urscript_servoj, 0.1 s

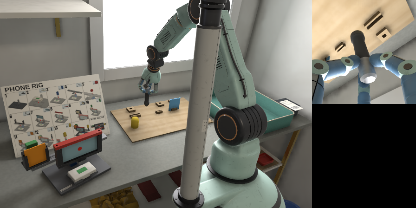R joints -4 26 105 -13 23 -2, 569 17 197, 36 -6 -93, 89 31 32, 15, tips 0 -15 145, 15 9 146, -13 8 145. Torso joints 308. Base. Camera -469 579 772, 75 -45 -48, -47 -88 8
servoj([-0.0662, 0.4574, 1.8326, -0.2314, 0.4063, -0.0429])
rq_move(227)
set_thumb([0.000, -0.015, 0.145])
set_index([0.015, 0.009, 0.146])
set_middle([-0.013, 0.008, 0.145])
set_torso([0.308])
set_base([0.000, 0.000, 0.0000])

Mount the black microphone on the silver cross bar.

servoj([-0.1592, 0.4148, 1.9030, -0.2923, 0.3950, 0.0792])
rq_move(205)
set_thumb([0.000, 0.014, 0.126])
set_index([-0.023, -0.013, 0.111])
set_middle([0.022, -0.012, 0.115])
